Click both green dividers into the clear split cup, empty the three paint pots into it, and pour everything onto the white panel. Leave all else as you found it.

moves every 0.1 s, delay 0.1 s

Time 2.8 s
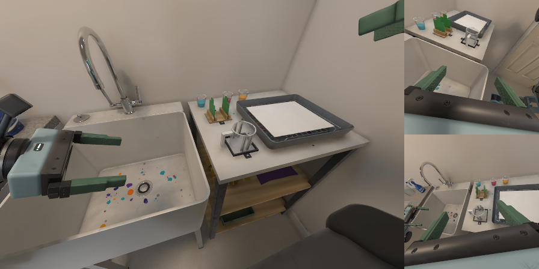C542 R566507319446550568582511556110e642539267 L457560298577549541548499412110e390595235 E481541

hold
E490498
E465491
E431483
E401476
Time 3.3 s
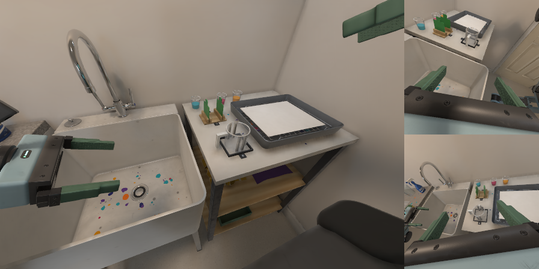C540 R555507326439550561575511566110e637540283 L449561293571549550558499419110e390595222 E474540

E385472
E388473
E410478
E445486
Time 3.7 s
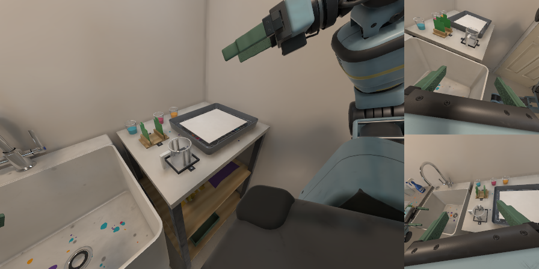C534 R506510339417550527537511592110e599542338 L427563262541549577589499453110e405597173 E448533

hold
hold
hold
hold
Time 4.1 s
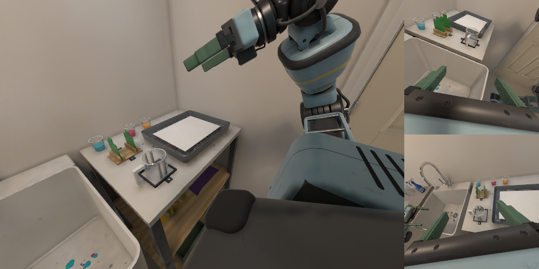C532 R496510339415550519529511595110e588543347 L424564255534549580592499462110e411598164 E442532

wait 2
B500499502
B499495511
B499487526
B498479542
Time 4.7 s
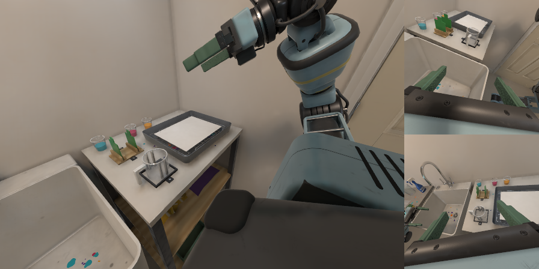C532 R496510339415550519528511595110e589543346 L424564255534549580592499462110e410598166 E442532

B498473555
B498470562
B498469563
B498472558
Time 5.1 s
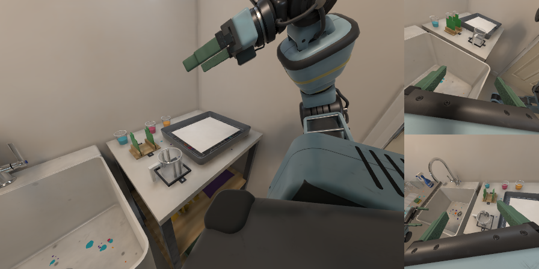C532 R496510339415550519529511595110e588542347 L424564255534549580592499462110e411598164 E442532

B498477548
B499484534
B499492516
hold
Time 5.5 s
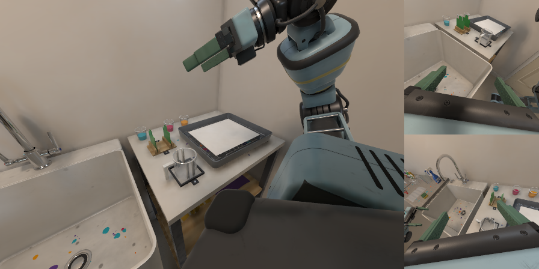C532 R496510339415550519528512595110e588542346 L424564255534549580592499462110e411598164 E442532

hold
hold
hold
hold
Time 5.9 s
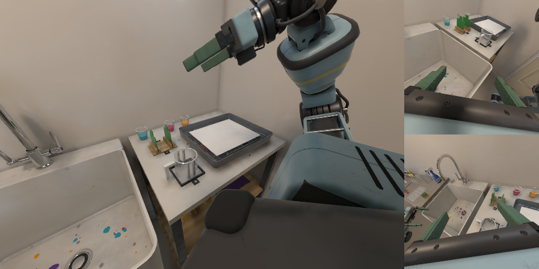C532 R496510339415550519528511595110e588542347 L424564255534549580592499462110e411598164 E442532

hold
hold
R496506505499502498460
R491512512498504496460
R485521521497506493460
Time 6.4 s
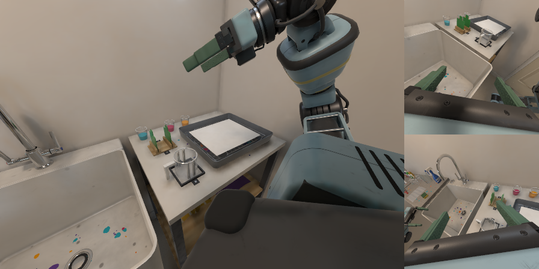C532 R495512341417551521531512594093e588542347 L424564255534549580592499462110e411598164 E442532

R479528529495508490460
R475534534494510489464
R473537537494512488500
R473538539494513487500
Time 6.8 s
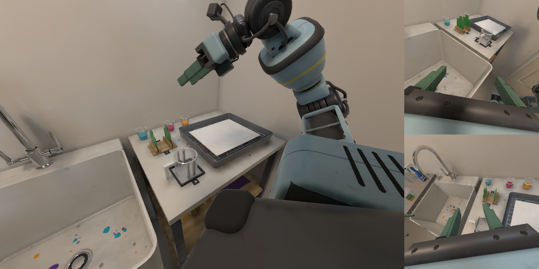C532 R487522352426563525542513590043e586537347 L424564255534549580592499462110e411598164 E442532

R473538538494512486500
R473539539494512486500
R473538538494513487500e464469503
R473537538494513487500
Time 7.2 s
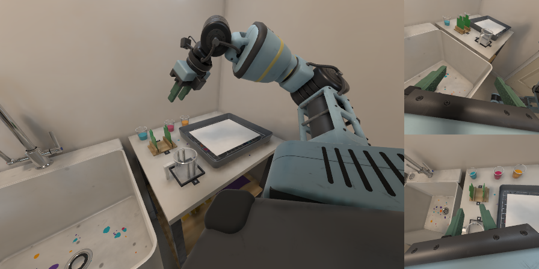C532 R474541370448580530562510578036e573520348 L424564255534549580592499462110e411598164 E442532

R473537537494512487500
R475535534494511489500
R477534531495510490500
R481531525496508492500
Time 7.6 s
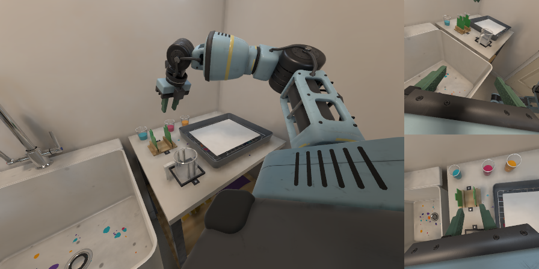C532 R464554384467590530574505567036e557513349 L424564255534549580592499462110e411598164 E442532

R486527518497506494500
R492522511499504496500
R496517505
R499510501
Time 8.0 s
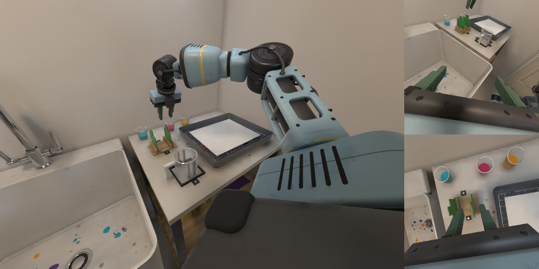C532 R458567392479594528581500559036e541513349 L424564255534549580592499462110e411598164 E442532

R500504500500500500500
R500500500
hold
hold
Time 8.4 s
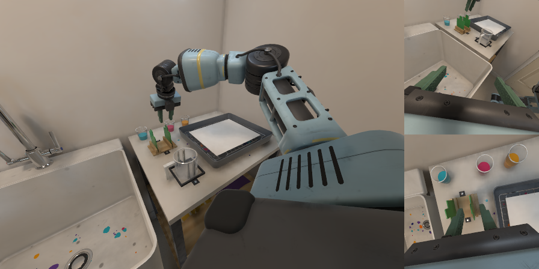C532 R457569392480594528581500559036e540513349 L424564255534549580592499462110e411598164 E442532

hold
R499507500500500500486
R497514499500500500478
R497519500
R498518500
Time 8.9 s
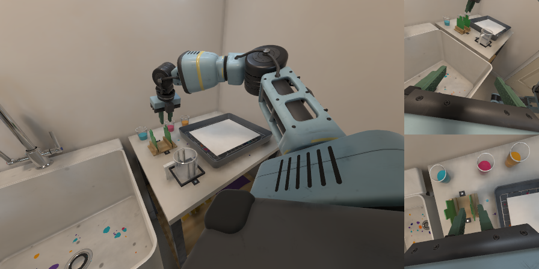C532 R457572392480594528581500559020e540514350 L424564255534549580592499462110e411598164 E442532

R500517500
R500513500e502509504
R500508500e501506503
hold
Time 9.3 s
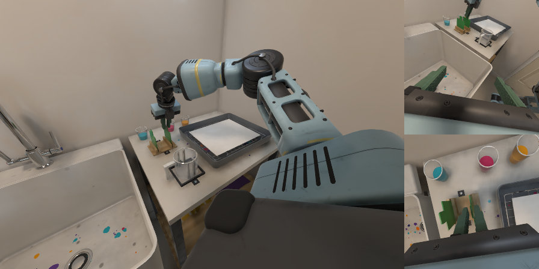C532 R456579392480594528581500559014e539518351 L424564255534549580592499462110e411598164 E442532

hold
R500500500500500500486
R500500500
hold
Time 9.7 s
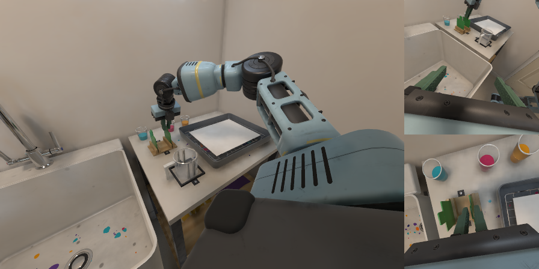C532 R456580392480594528581500559007e539518351 L424564255534549580592499462110e411598164 E442532

hold
hold
hold
R500492500
R500482500
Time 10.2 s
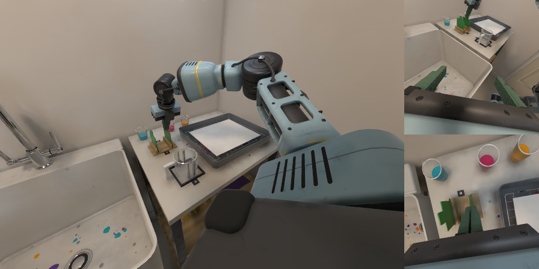C532 R456580392480594528581500559002e539517351 L424564255534549580592499462110e411598164 E442532

R501473498
R504469494
R512469482
R522472468
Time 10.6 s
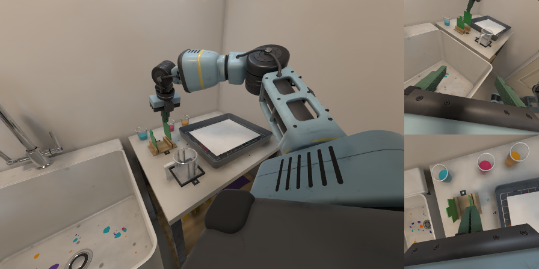C532 R459566389479594528581500559002e543512349 L424564255534549580592499462110e411598164 E442532

R529477458e539494496
R532482454499500500500
R532485453
R532487453
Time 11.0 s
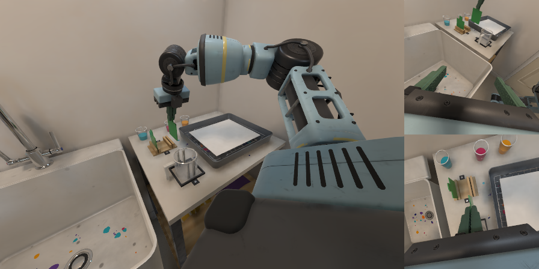C532 R470558373479593529581500559002e556511347 L424564255534549580592499462110e411598164 E442532

R530489456
R527492460
R522497468
R517502476
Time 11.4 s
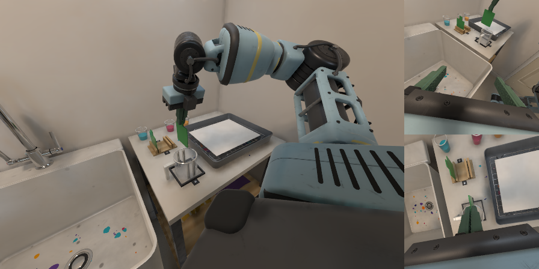C532 R482554355479593529581500559002e569512345 L424564255534549580592499462110e411598164 E442532

R511508485
R505512492e503509503
R502509497
hold
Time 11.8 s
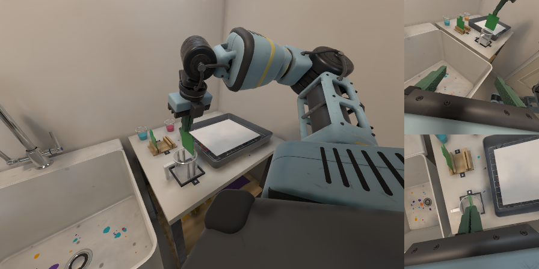C532 R486557349479594528581500559002e573515345 L424564255534549580592499462110e411598164 E442532

hold
R500500499
R500502500
R500504500
R500505500
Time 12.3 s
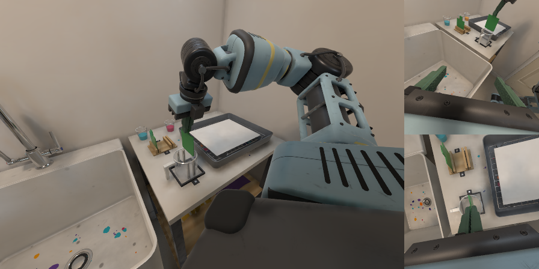C532 R486558349479594528581500559002e573516346 L424564255534549580592499462110e411598164 E442532

R500505500
R500505500
R500506500
R500506500
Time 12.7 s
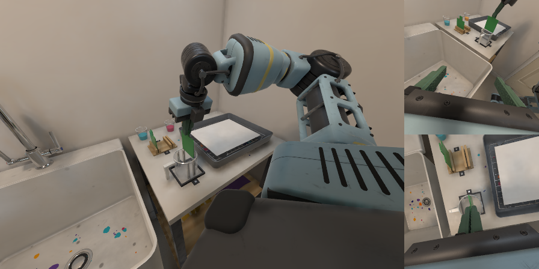C532 R486561349479594528581500559002e573517346 L424564255534549580592499462110e411598164 E442532

R500505500
R500504500
R500504500
hold
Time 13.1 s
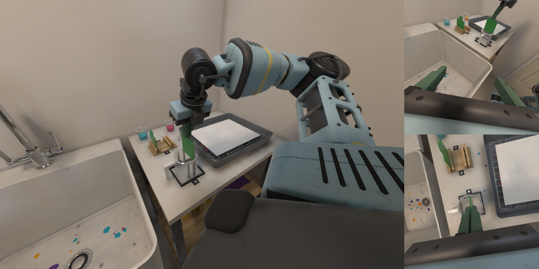C532 R486562349479594528581500559002e573517347 L424564255534549580592499462110e411598164 E442532

hold
R500500500
hold
R500502500
R500509500
R500518500
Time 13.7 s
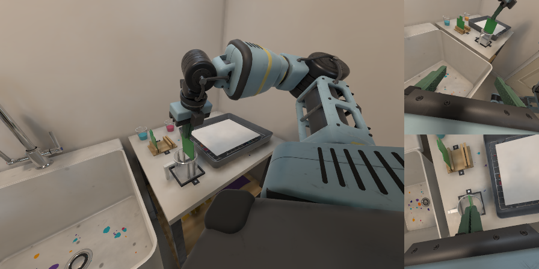C532 R486564349479594528581500559002e573518347 L424564255534549580592499462110e411598164 E442532

R500526500
R500530500
R500527500
R500521500
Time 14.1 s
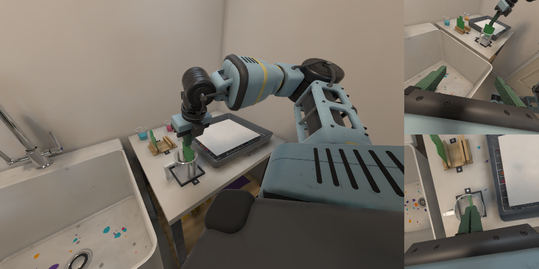C532 R486573349479594528581500559002e573521348 L424564255534549580592499462110e411598164 E442532

R500515500
R501511500
R500509500
R500508500
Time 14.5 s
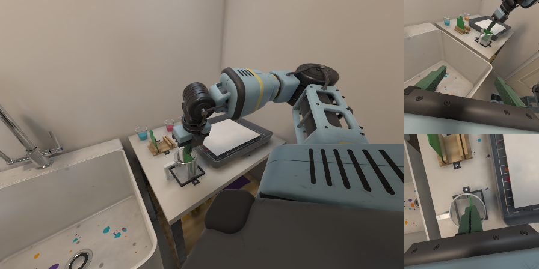C532 R486581349479594528581501559002e573524349 L424564255534549580592499462110e411598164 E442532

hold
hold
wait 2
R501505500
R501502500
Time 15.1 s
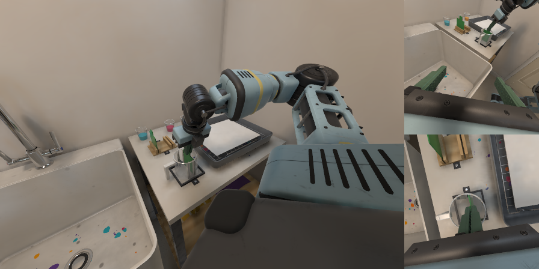C532 R486581349479593528581500559002e573524350 L424564255534549580592499462110e411598165 E442532

R501499500
R500497500
R500496500
hold
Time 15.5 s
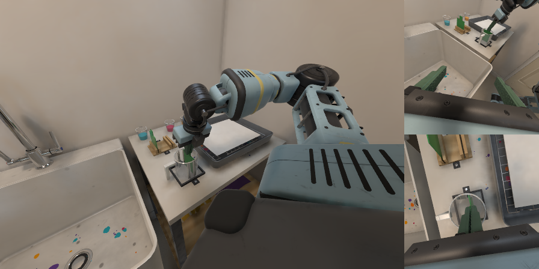C532 R486580349479594528581500559002e573523349 L424564255534549580592499462110e411598164 E442532

hold
hold
R500501500
R500503500500500500510
hold
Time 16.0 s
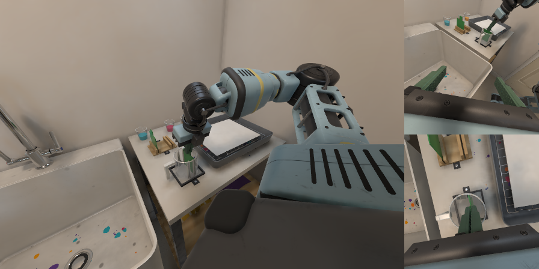C532 R486580349479594528581500559002e573523349 L424564255534549580592499462110e411598164 E442532

hold
hold
R500499500
R500491500
R498482501500500500524e499494498
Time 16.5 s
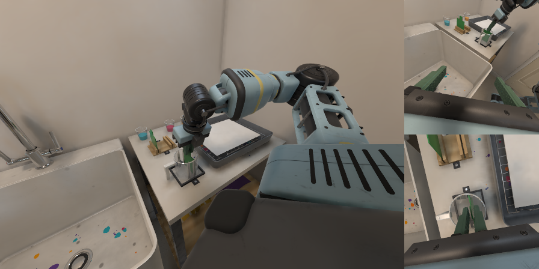C532 R486580349479594528581500559012e573523349 L424564255534549580592499462110e411598164 E442532

R491474506e493487497
R482471514e484479496
R468477525e471474497
R456487533e459474498
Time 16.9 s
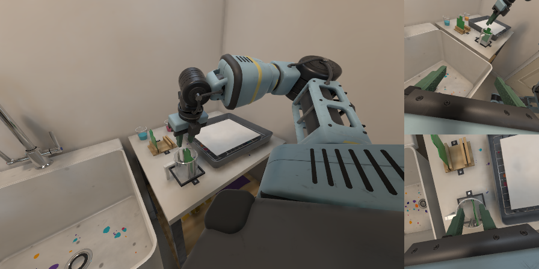C532 R482570352479594528581500559036e570518348 L424564255534549580592499462110e411598164 E442532

R451493537e452480499
R450495538e449487499
R451497538e448494499
R452500537e449500498
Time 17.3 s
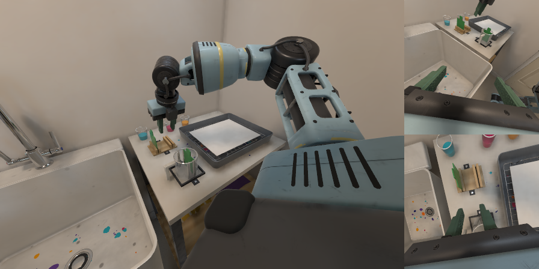C532 R460566369480594527581500559036e545509347 L424564255534549580592499462110e411598164 E442532

R459503531e455504498
R468507524e464507498
R481511516e478508500
R490514509
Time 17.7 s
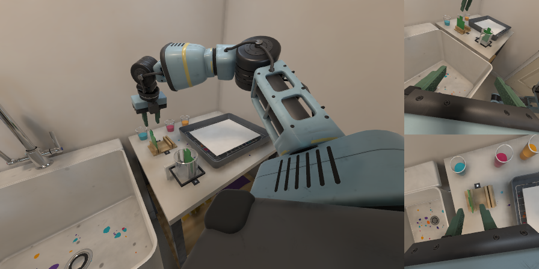C532 R445567380480594527580500559036e531510346 L424564255534549580592499462110e411598164 E442532

R497509504
R500504501
hold
R500500500
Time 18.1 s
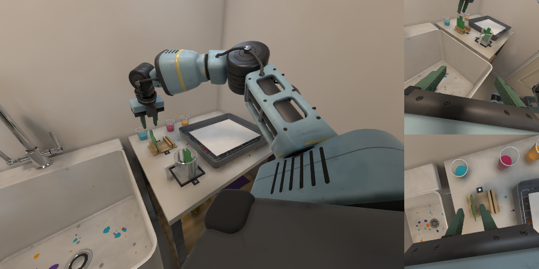C532 R442571382480594528580500559036e528512347 L424564255534549580592499462110e411598164 E442532

R500501500501501500486
R500506500
R500511500500500500484
R500515500
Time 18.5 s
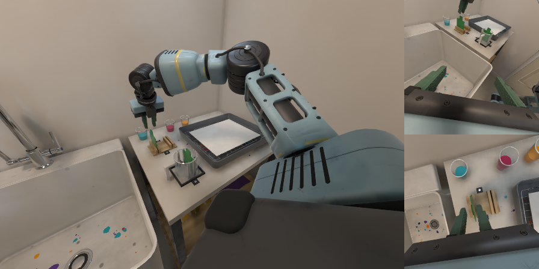C532 R442572382480594529581500559016e527513347 L424564255534549580592499462110e411598164 E442532

R500515500
R500514500
R500511500
R500507500
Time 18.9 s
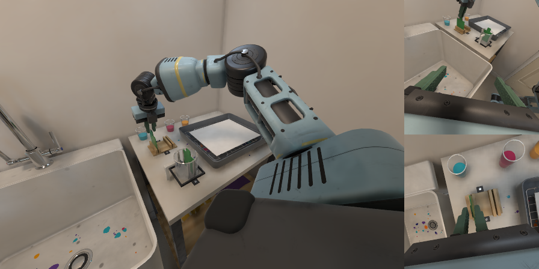C532 R442579382480594528581500559015e527515347 L424564255534549580592499462110e411598164 E442532

hold
hold
R500499500500500500486
hold
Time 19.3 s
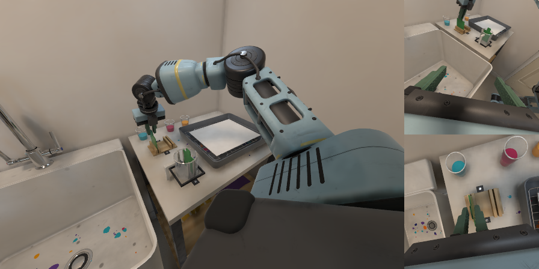C532 R442580382480594528581500559015e527515348 L424564255534549580592499462110e411598164 E442532

hold
hold
hold
hold
R500492500
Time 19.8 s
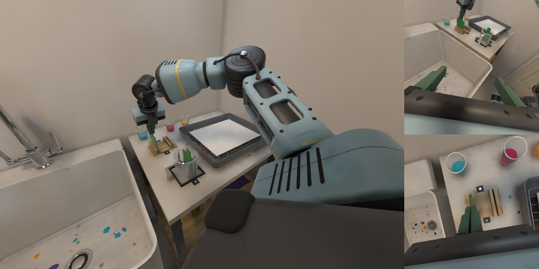C532 R442580382480594528581500559002e527515348 L424564255534549580592499462110e411598164 E442532

R500483500
R501473498
R505469495
R516468484e522487497
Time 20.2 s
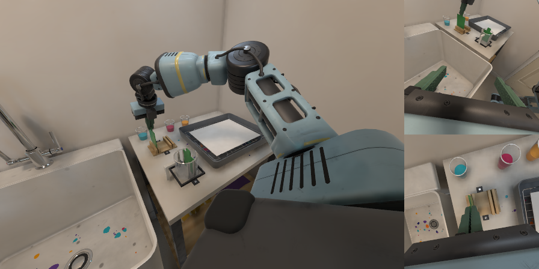C532 R443569381479594528581500559002e529511346 L424564255534549580592499462110e411598164 E442532

R529472473e536487499
R538477465e544489499
R541481461
R542486460
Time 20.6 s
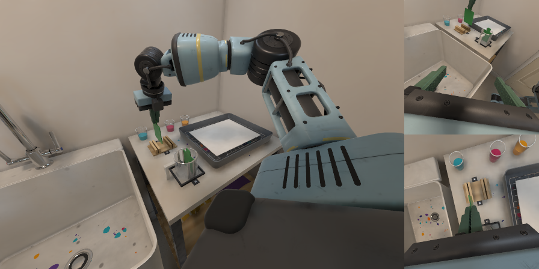C532 R458559367479593529581500559002e546506345 L424564255534549580592499462110e411598164 E442532

R541487461
R539489463
R536492466
R529497473e525509500
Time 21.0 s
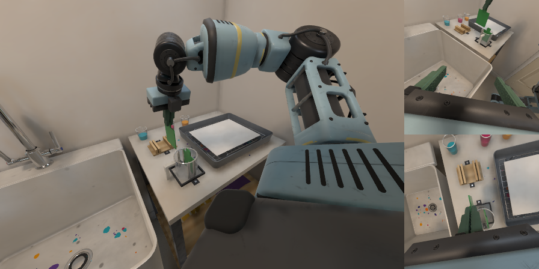C532 R472554353479593529581500559002e559505344 L424564255534549580592499462110e411598164 E442532

R522502480
R513508487
R507512493
R502509497
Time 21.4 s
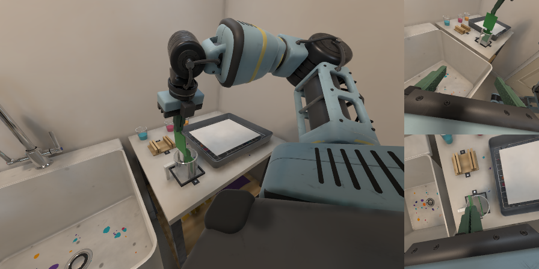C532 R481557345479594529581500559002e568509344 L424564255534549580592499462110e411598164 E442532

hold
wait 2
R501501500
R502503501500499500500
R502504501
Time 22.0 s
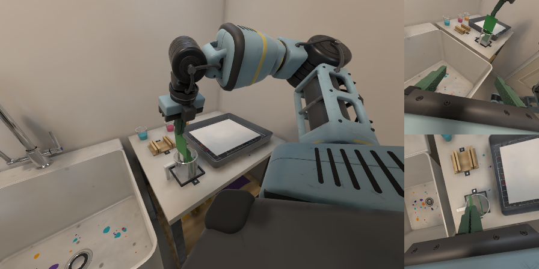C532 R481558345479594528581500559002e568510344 L424564255534549580592499462110e411598164 E442532

R501504501
R501505500
R501505500
R500505500
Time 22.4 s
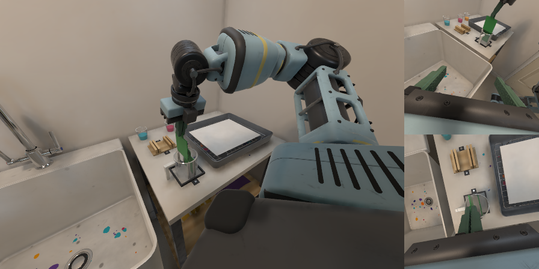C532 R482559346479594528580500559002e569511345 L424564255534549580592499462110e411598164 E442532

R500505500
R500505500
R500505500
R500504500
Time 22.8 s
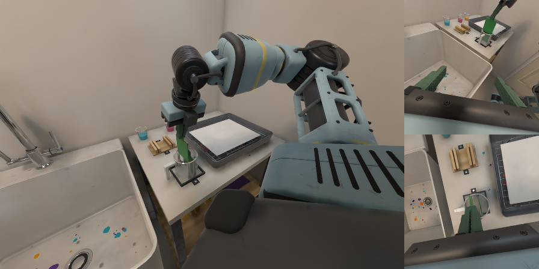C532 R482562346479594528580500559002e569512345 L424564255534549580592499462110e411598164 E442532

hold
hold
hold
R500509500
